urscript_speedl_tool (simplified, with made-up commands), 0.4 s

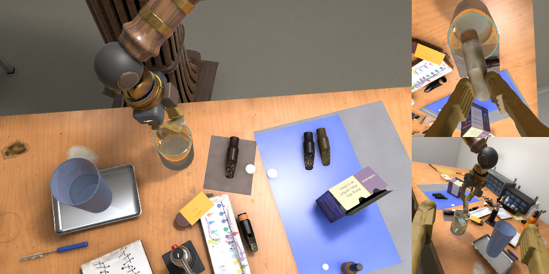R -412 517 489, 83 11 -54, -54 -5 -84, 100. L -71 686 303, 31 95 -1, 3 0 100, 15. Camera 1774, -1 93 36, 100 1 0

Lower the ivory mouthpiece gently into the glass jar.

right: speedl(in_tool([0.000, 0.000, 0.000, 0.00, 0.00, 0.00]), a=5)
right: rq_move(0)
left: speedl(in_tool([0.026, -0.001, 0.083, 0.00, 0.00, 0.00]), a=5)
left: rq_move(231)
